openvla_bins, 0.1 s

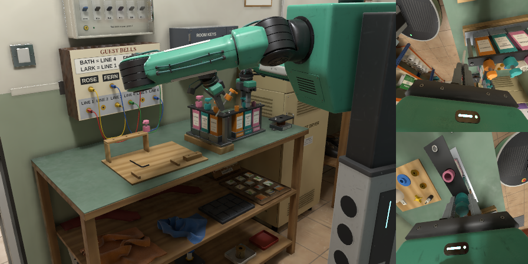R 234 -136 1716, 2 95 32, 43 28 -86, 31. L 96 -102 1447, 38 75 54, -37 -41 83, 5. Base. Camera 594, -2 -95 -32

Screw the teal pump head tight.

128 128 128 127 140 133 60 128 128 128 128 128 128 0 128 128 128
